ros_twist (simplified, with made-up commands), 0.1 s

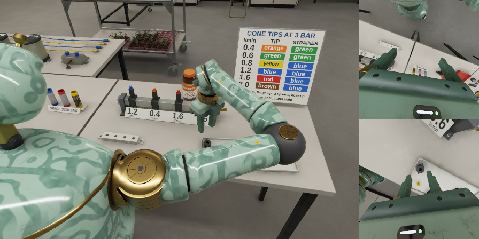R 416 -385 100, 0 1 -100, 63 -78 -1, 39. L 291 165 372, 1 0 -100, 0 100 0, 110. Base. Camera -195 -344 674, 75 6 -66, 5 -100 -4

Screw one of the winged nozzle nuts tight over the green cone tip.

right_twist: {linear: {x: -0.002, y: -0.002, z: -0.119}, angular: {x: -0.02, y: 0.03, z: -0.10}}
right_gripper: {position: 0.039}
left_twist: {linear: {x: 0.000, y: 0.000, z: 0.000}, angular: {x: 0.00, y: 0.00, z: 0.00}}
left_gripper: {position: 0.110}
cmd_vel: {linear: {x: 0.000, y: 0.000}, angular: {z: 0.00}}
